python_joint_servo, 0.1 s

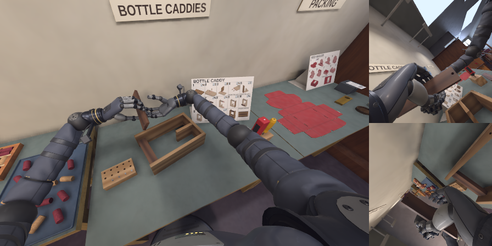R joints 58 12 -47 50 124 -72 90, 632 60 279, -15 87 47, 4 48 -88, 61, tips 15 8 124, 21 85 126, 4 85 125, -13 85 121, -28 88 109. L joints 39 38 -33 87 138 -57 -81, 556 92 290, 16 -83 -53, -3 53 -85, 40, tips 15 -19 124, 21 -74 125, 4 -74 126, -12 -74 122, -28 -69 109. Torso joints 741. Base. Head -12 47. Camera 129 -17 652, 67 -14 -73, -21 -98 0
right.servo_j([1.013, 0.206, -0.829, 0.869, 2.168, -1.249, 1.564])
right.gripper.move(0.061)
right.move_thumb(0.015, 0.008, 0.124)
right.move_index(0.021, 0.085, 0.126)
right.move_middle(0.004, 0.085, 0.125)
right.move_ring(-0.013, 0.085, 0.121)
right.move_little(-0.028, 0.088, 0.109)
left.servo_j([0.683, 0.667, -0.574, 1.518, 2.400, -1.001, -1.411])
left.gripper.move(0.040)
left.move_thumb(0.015, -0.019, 0.124)
left.move_index(0.021, -0.074, 0.125)
left.move_middle(0.004, -0.074, 0.126)
left.move_ring(-0.012, -0.074, 0.122)
left.move_little(-0.028, -0.069, 0.109)
torso.move(0.741)
base.move(0.000, 0.000, 0.000)
head.move(-0.208, 0.820)

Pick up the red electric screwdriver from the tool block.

right.servo_j([1.018, 0.244, -0.840, 0.862, 2.164, -1.279, 1.553])
right.gripper.move(0.067)
right.move_thumb(0.015, 0.006, 0.124)
right.move_index(0.021, 0.088, 0.126)
right.move_middle(0.004, 0.088, 0.125)
right.move_ring(-0.013, 0.089, 0.121)
right.move_little(-0.027, 0.089, 0.110)
left.servo_j([0.682, 0.811, -0.590, 1.640, 2.354, -0.908, -1.257])
left.gripper.move(0.025)
left.move_thumb(0.015, -0.038, 0.120)
left.move_index(0.020, -0.063, 0.123)
left.move_middle(0.004, -0.067, 0.124)
left.move_ring(-0.013, -0.071, 0.121)
left.move_little(-0.027, -0.069, 0.109)
